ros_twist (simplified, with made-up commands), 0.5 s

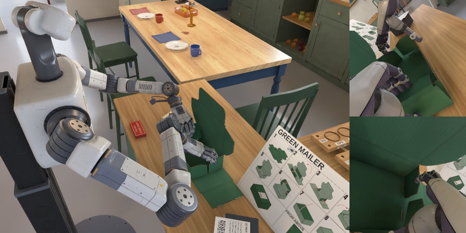R 489 -112 848, -5 0 -100, 94 -32 -5, 96, tips 33 -8 123, 22 129 108, 15 140 104, -12 131 105, -31 125 83. L 514 70 836, 1 -20 -98, -6 98 -20, 47, tips 15 -14 124, 21 -76 125, 4 -76 125, -12 -76 122, -27 -77 109. Base. Camera 123 -854 1700, 29 75 -60, 93 -38 -2

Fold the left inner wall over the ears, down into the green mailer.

right_twist: {linear: {x: 0.000, y: 0.000, z: 0.000}, angular: {x: 0.00, y: 0.00, z: 0.00}}
right_gripper: {position: 0.096}
right_thumb: {thumb_x: 0.000, thumb_y: 0.000, thumb_z: 0.000}
right_index: {index_x: 0.000, index_y: 0.000, index_z: 0.000}
right_middle: {middle_x: 0.000, middle_y: 0.000, middle_z: 0.000}
right_ring: {ring_x: 0.000, ring_y: 0.000, ring_z: 0.000}
right_little: {little_x: 0.000, little_y: 0.000, little_z: 0.000}
left_twist: {linear: {x: 0.000, y: 0.016, z: -0.044}, angular: {x: 0.34, y: 0.01, z: 0.00}}
left_gripper: {position: 0.033}
left_thumb: {thumb_x: 0.001, thumb_y: -0.016, thumb_z: -0.001}
left_index: {index_x: 0.000, index_y: 0.010, index_z: 0.000}
left_middle: {middle_x: 0.000, middle_y: 0.006, middle_z: 0.000}
left_ring: {ring_x: 0.000, ring_y: 0.011, ring_z: 0.000}
left_little: {little_x: 0.000, little_y: 0.011, little_z: 0.000}
cmd_vel: {linear: {x: 0.000, y: 0.000}, angular: {z: 0.000}}
